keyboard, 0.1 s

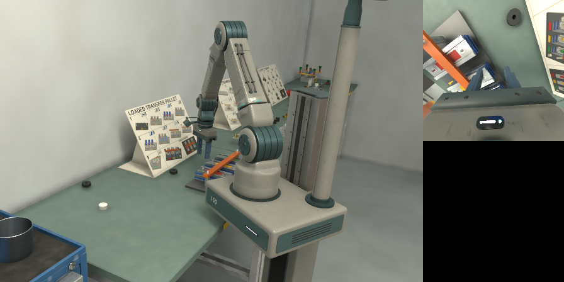R 4 595 1535, 0 100 0, -60 0 80, 48. Base. Camera 691, 2 33 94, 100 -7 0

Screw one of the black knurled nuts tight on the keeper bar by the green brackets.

> a16 f4 s3 e4
